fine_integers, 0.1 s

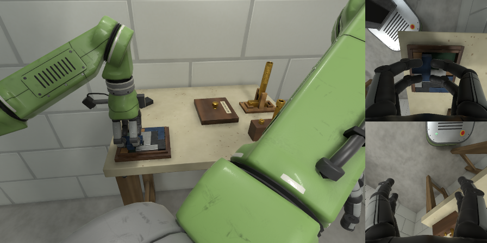R 393 -236 106, 0 0 -100, 0 100 0, 126, tips 18 -74 147, 18 74 147, -18 74 147, -18 -74 147. L 324 144 38, 0 0 -100, 69 73 0, 13, tips 18 15 130, 18 -14 130, -18 -14 131, -18 15 131. Base. Camera 112 -220 383, 62 53 -58, 65 -76 0
39316,-23621,10636,-1,-31399,-5,12610,1842,-7382,14668,1842,7363,14674,-1842,7363,14674,-1842,-7364,14674,32393,14428,3811,-11603,-29164,8,1331,1836,1503,13018,1842,-1428,13018,-1842,-1443,13055,-1842,1485,13073,0,0,0

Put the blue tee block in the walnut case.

39305,-23616,10646,0,-31398,-9,12610,1842,-7381,14668,1842,7362,14674,-1842,7362,14674,-1842,-7362,14674,32385,14428,3684,-11602,-29169,10,0,1837,915,12701,1842,-426,12504,-1842,-346,12448,-1842,289,12455,-1,-1,-2
